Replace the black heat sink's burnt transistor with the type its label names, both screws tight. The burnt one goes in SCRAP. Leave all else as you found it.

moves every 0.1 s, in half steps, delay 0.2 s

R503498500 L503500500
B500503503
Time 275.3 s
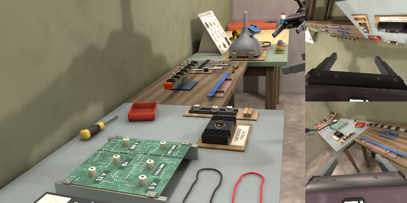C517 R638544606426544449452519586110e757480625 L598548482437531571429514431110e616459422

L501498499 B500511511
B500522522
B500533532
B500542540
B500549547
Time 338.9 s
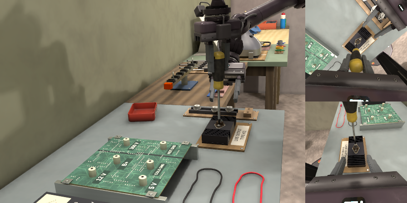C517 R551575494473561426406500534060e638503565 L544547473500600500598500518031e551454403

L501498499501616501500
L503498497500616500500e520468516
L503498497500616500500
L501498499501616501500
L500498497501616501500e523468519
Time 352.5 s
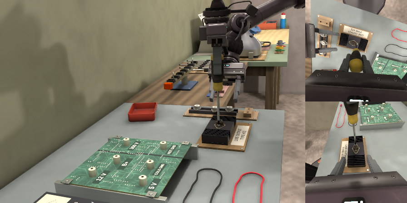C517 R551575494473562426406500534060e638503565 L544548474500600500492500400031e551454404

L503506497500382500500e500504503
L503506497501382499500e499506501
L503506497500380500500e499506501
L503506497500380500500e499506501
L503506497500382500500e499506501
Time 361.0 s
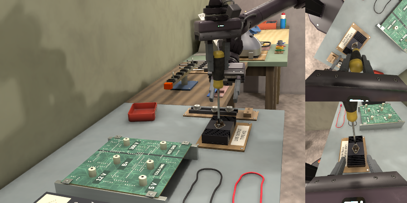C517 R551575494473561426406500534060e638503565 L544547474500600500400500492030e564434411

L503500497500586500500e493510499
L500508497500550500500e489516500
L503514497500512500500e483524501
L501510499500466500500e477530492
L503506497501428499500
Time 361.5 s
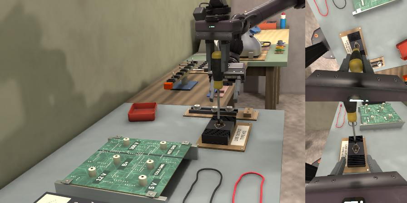C517 R551575494473562426406500534060e638503565 L544548474500600500428500570030e563435411

L503506497501402499500
L503506497501386499500
L503506497501382499500
L503506497501382499500
L503506497500382500500
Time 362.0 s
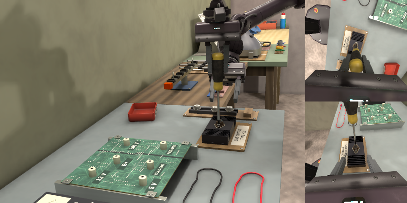C517 R551575494473562426406500534060e638503565 L544548474500600500400500497030e555445407

L503506497500382500500e486530495
L503506497500380500500e490524496
L503506497500380500500
L501506496501382499500e489532495
L501506496501382499500e494516497
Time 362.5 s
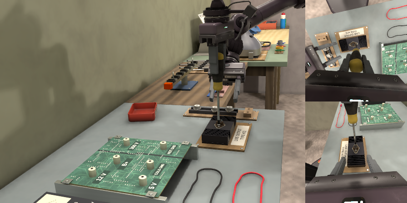C517 R551575494473562426406499534060e638503565 L544548474500600500449500414030e552451405

L503506497500380500500e499506501
L503506497500380500500e499508504
L503506497500382500500e500502503
L503506497500382500500e500502503
L503506497500382500500e500504506
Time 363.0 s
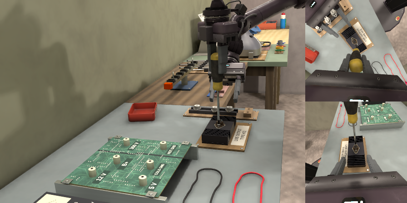C517 R551575494473561426406500534060e638503565 L544548474500600500555500417030e551454404

L503506497500382500500e500504503
L503506497500380500500e499506501
L503506497500382500500e500502503
L503506497500394500500
L503504497500412500500
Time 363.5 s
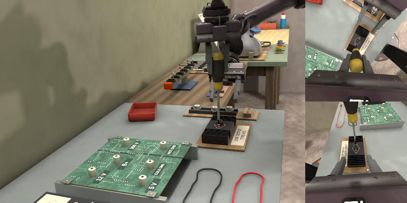C517 R551575494473561426406500534060e638503565 L544548474500600500597500525030e551454404

L503496497500446500500
L503488497501486499500
L503488497500534500500
L503492497500572500500
L504498498500596500500
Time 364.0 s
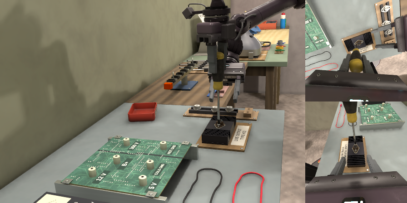C517 R551575494473561426406500534060e638503565 L544547474500600500572500569030e550456403

L503498497501610501500e512472508
L501498499501616501500
L500498497500616500500
L503498497500616500500e517468516
L503498497500616500500
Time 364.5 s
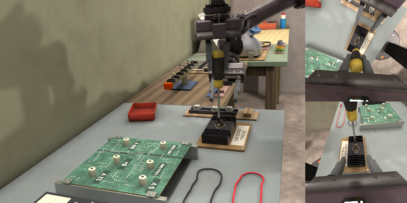C517 R551575494473561426406500534060e638503565 L544547474500600500599500485030e553450404

L503498497500618500500
L501498499501618501500e523468516
L500498497501616501500
L501498496500616500500
L501498499500616500500
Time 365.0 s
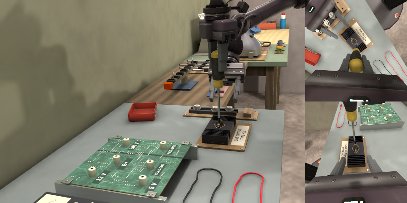C517 R551575494473561426406500534060e638503565 L544547474500600500518500402030e559439408

L501498499500616500500
L503498497500616500500e516486515
L503498497500616500500e506496505
L501498496501616501500e499502501
L500498497500616500500e497504500
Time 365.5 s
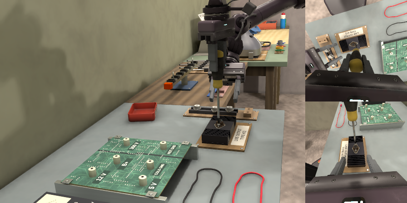C517 R551575494473561426406500534060e638503565 L544547474500600500427500432030e564434412

L501498499500616500500e497506503
L503498500500616500500e502502507
L503498497500604500500e496506502
L501500496500588500500e491510497
L500508497500552500500
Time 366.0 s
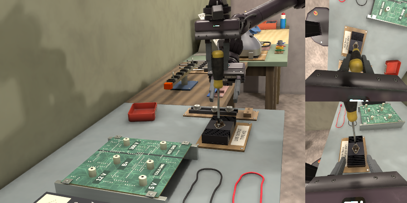C517 R551575494473561426406500534060e638503565 L544547474500600500407500536030e564434412

L501514499e490518505
L504510498e489518500
Le493510502
hold
hold
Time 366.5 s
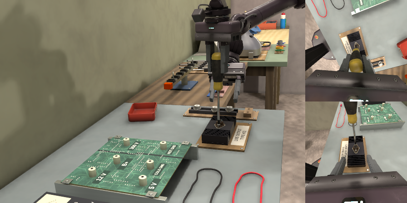C517 R551575494473561426406500534060e638503565 L544548474499600500429500571030e562436411

L503506497501462499500
L503506497501424499500
L503506497501400499500
L503506497501388499500
L503504497501382499500
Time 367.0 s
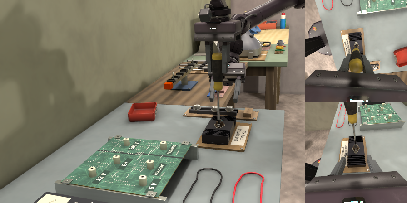C517 R551575494473561426406500534060e638503565 L544548474500600500408500540030e559440409

L503504497501380499500
L503504497501382499500e481536491
L503506497500382500500
L503506497500380500500
L503504497501380501500
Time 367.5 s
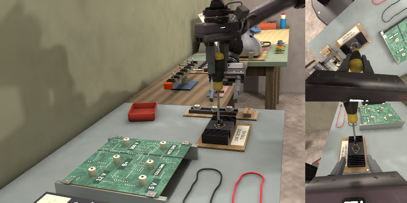C517 R551575494473562426406500534060e638503565 L544548474500600500417500445030e554447406

L501504496501382499500e490526496
L501506496501382499500e496512499
L503506497500380500500e500504503
L504506498500380500500e499508504
L503506497500382500500e499506504
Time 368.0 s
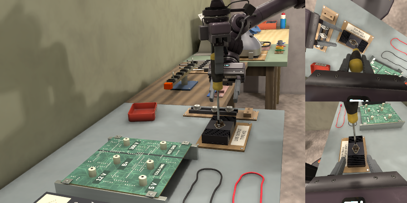C517 R551575494473562426406500534060e638503565 L544548474500600500525500403030e551454404

L503506497500382500500e499506501
L503506497500382500500e499508501
L503506497500382500500e500502503
L503506497500380500500e499504501
L503506497500382500500e500504503
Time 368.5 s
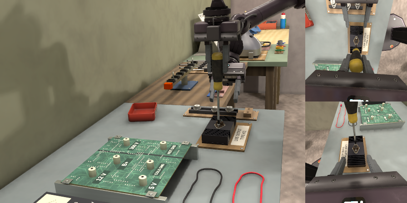C517 R551575494473561426406500534060e638503565 L544548474500600500598500480030e551454404

L503506497500394500500
L503506497500412500500e494518497
L503506497501446499500
hold
hold
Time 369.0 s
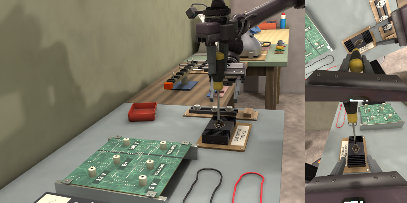C517 R551575494473561426406500534060e638503565 L544548474500600499577501564030e551456404

hold
L503488497e504486501
L501470493e510466495
L495448476504498501500e506460467
R503498497501500499460 L487438455510498501500e498466429
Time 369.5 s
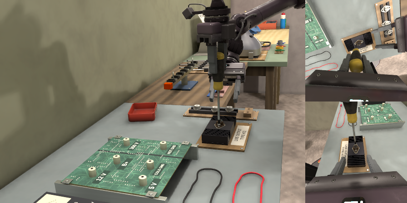C517 R551575494473561426406500534060e638503565 L544547474500600500571500570030e551455403

R501498493508500497460 L475454424518500501500e494484387
R497500486517500494460 L464478401523500502500e498502356
R495502479528500488463 L461486392524500501500e511514348
R495504476541502483500 L460486394524500501500e527520352
R495504473549502480500 L460488394524500501500e542526359
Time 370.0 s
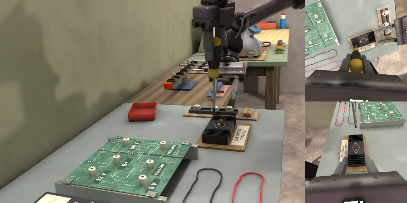C517 R551576493476569432406500534034e634504564 L537535456499599515571490570030e552449369

R493502472556502478500 L463486394524500501500e555532371
R492500471559502478500e365504442 L463484394524500501500e564536382
R492498471557502480500e351474428 L461486395523500502500e568536399
R494502475553500481500e359452422 L465488403521500501500e563532422
R497508483542500485500e382436424 L471488420518500501500e551528443
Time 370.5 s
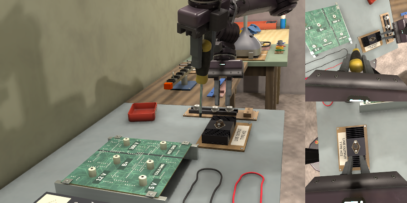C517 R549577486489594468407501536019e611507556 L527532429498593536571476566030e564456339

R497516494525502491500e429446450 L478490444513498501500e534520466
R500522503510502498500e468472476 L489492468507498501500e519510482
R504518504e490492490 L497494489
L503496500
hold
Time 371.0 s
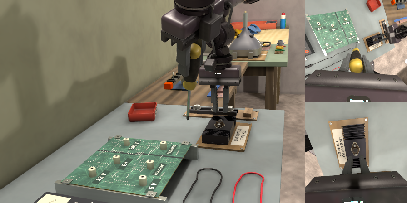C517 R547581482500600501407500537019e587494541 L519530409497587550571467562030e578463325

hold
R503510497
R503520500e494502492
R503524503e491494492
R503520503500500500500e493494493 L503498503501502501500
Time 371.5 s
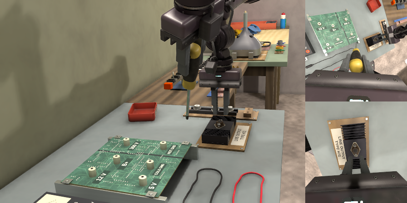C517 R547583481500600500407500537019e586495540 L519530409497587550571467562030e578463325

R503510500
hold
hold
R501500501500500500489
hold
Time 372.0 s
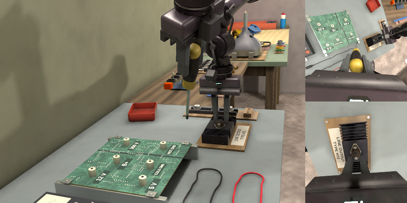C517 R547586481500600500407500537019e585494540 L519530409497586550572467561030e578463324

hold
hold
hold
R503498500499500501497
hold
R503498500500500500500
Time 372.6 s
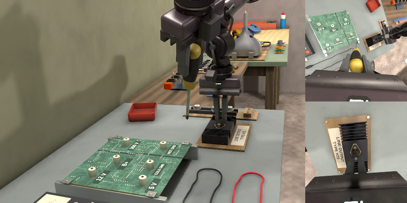C517 R547586482500600500407500537008e586494540 L519530409497586550572467561030e578463324

hold
hold
R503492500
R503484503e494480500
R506474505e496466507
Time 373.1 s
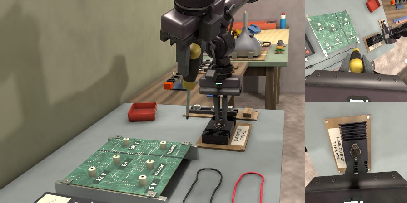C517 R547586482500600500407500537008e585494540 L519530409497586550572467561030e578463324

R513470515e502458516
R538480541e524462539
R562494569e553478563
R575500587e574490573
R581500592e587490571
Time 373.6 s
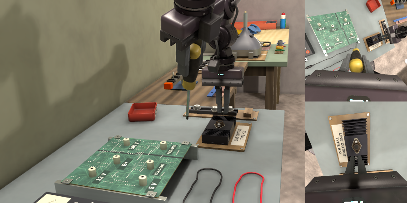C517 R551581486500600500407500537008e587485544 L519530409497586550572467561030e578463324

R582500591
R576502583
R559512563
R540526543
R518532522
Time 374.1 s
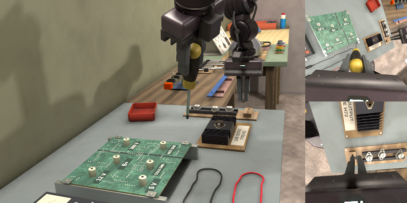C517 R572581510500600500407500537008e613482564 L519530409497586550572467561030e578463324

R504530507
R500516500
R501504499
hold
hold
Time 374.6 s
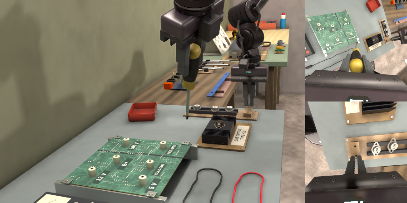C517 R577588516500600500407500537008e619484566 L519530409497587550572467561030e578463324

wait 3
R501498501
hold
R501500501
hold
hold
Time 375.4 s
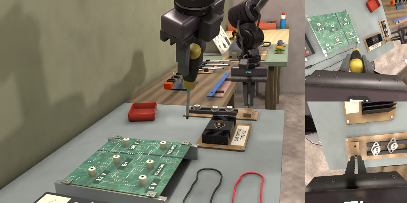C517 R577588516500600500407500537008e619484566 L519530409497587550572467561030e578463324

hold
R501502499
R500504497
R501506499
R501508501
R501508501
R503506500
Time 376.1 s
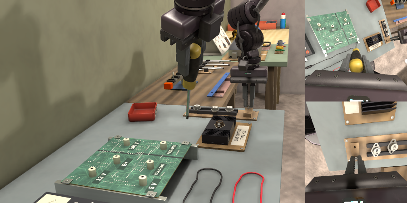C517 R576589515500600500407500537008e618485566 L519530409497587550572467561030e578463324

hold
hold
hold
R500500500500500500511
hold
hold
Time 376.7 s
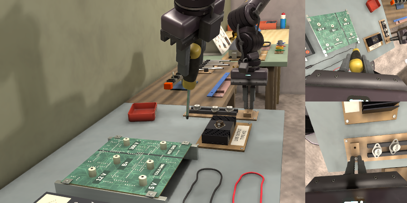C517 R577591516500600500407500537008e618485566 L519530409497587550572467561030e578463324

R503498500
hold
hold
R501490501
R501476501
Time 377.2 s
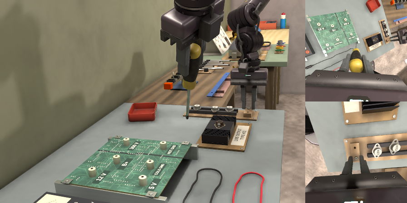C517 R577591516500600500407500537019e618485565 L519530409497587550572467561030e578463324

R494462489
R481452471
R463458449
R445474427
R434486413
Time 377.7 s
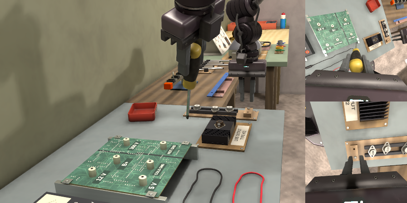C517 R573582511500600500407500537019e616483565 L519530409497587550572467561030e578463324

R432490409e396496427
R434488410e404488421
R435488411e418490420
R439492416e430496417 L504496501
R444496425e441484420
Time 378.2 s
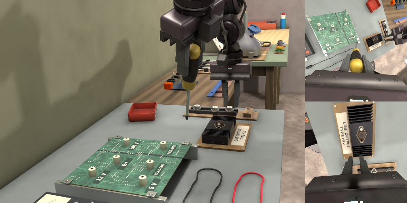C517 R554578487500600500407500537019e591483549 L519530409497587550572467561030e578463324

R459504447e458490436
R482518475
R497520494
R501510501
hold
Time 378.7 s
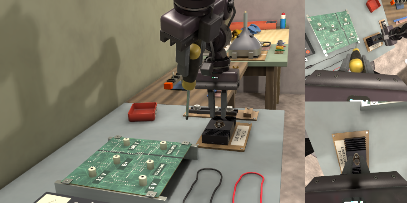C517 R543581472501600501407500537019e577482531 L519530409497586550572467561030e578463324

hold
hold
R503510503
R503522503
R503524503
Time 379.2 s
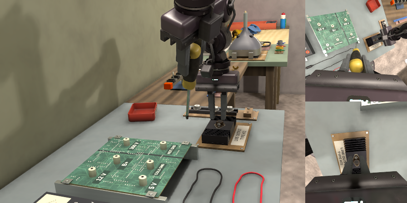C517 R543581472500600500407500537019e577482530 L519530409497586550572467561030e578463324

R503520503
hold
R503502500
R501498501499500501489
hold
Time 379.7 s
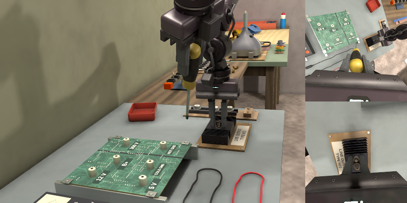C517 R543586473500600500407500537019e577485530 L519530409497586550572467561030e578463324

R503498503500500500500
hold
hold
hold
R501500501500500500497
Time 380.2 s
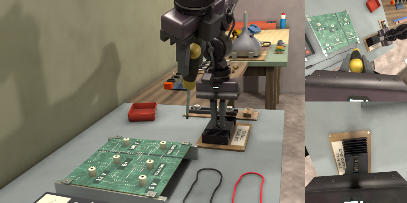C517 R544586473500600500407500537008e577485530 L519530409497586550572467561030e578463324

hold
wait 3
R503492500
R504484501
R506474505
R515472517
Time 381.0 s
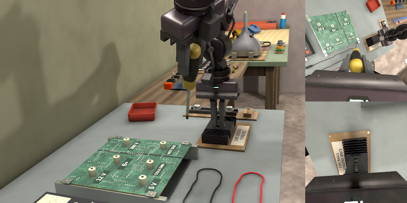C517 R543585472500600500407500537008e577484530 L519530409497586550572467561030e578463324

R537480543
R560492567
R575498584
R581500592
R581500592
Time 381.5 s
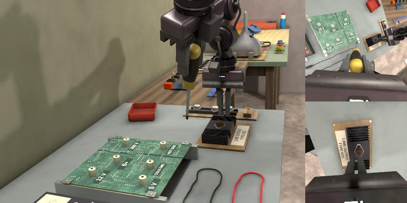C517 R551581481500600500407500537008e583481540 L519530409497586550572467561030e578463324

R575502584e583490564
R560514565e565492545
R540526543e542504526
R519530521
R507530507
